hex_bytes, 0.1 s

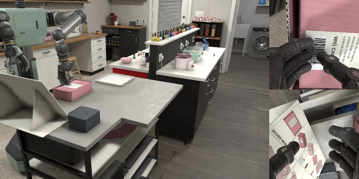R -685 381 1280, 24 95 -20, 64 0 77, 46, tips 0 -33 145, 23 31 147, 0 31 146, -23 31 147. L -451 504 1424, 7 100 -4, 91 -8 -41, 5, tips 0 13 145, 23 -10 146, 0 -10 146, -23 -10 146. Base. Camera 588, 0 36 93, 100 -1 0

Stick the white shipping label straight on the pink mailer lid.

7FD800803800800800A1E80080080080080080080080080080080080080581D766800800800F118008008008008008008007E88108007F4814800800800
